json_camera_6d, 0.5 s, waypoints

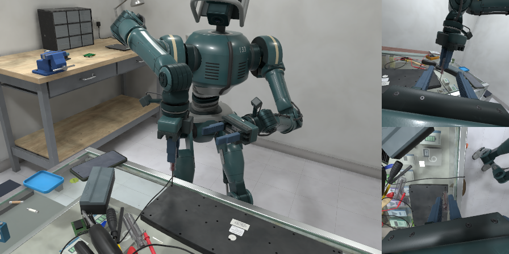R -46 73 773, -6 89 45, 26 -42 87, 16. L 61 24 827, -83 20 -52, -55 -40 73, 55. Camera 530, 6 -90 -44
{"right": {"position": [-0.046, 0.073, 0.773], "rotation": [-0.964, -0.165, 0.207, 0.259, -0.421, 0.869], "gripper": 0.016}, "left": {"position": [0.061, 0.024, 0.827], "rotation": [0.059, -0.894, -0.443, -0.553, -0.399, 0.731], "gripper": 0.055}}

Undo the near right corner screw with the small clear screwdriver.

{"right": {"position": [-0.048, 0.076, 0.775], "rotation": [-0.965, -0.164, 0.206, 0.258, -0.421, 0.870], "gripper": 0.000}, "left": {"position": [0.061, 0.024, 0.827], "rotation": [0.059, -0.895, -0.443, -0.554, -0.399, 0.731], "gripper": 0.055}}
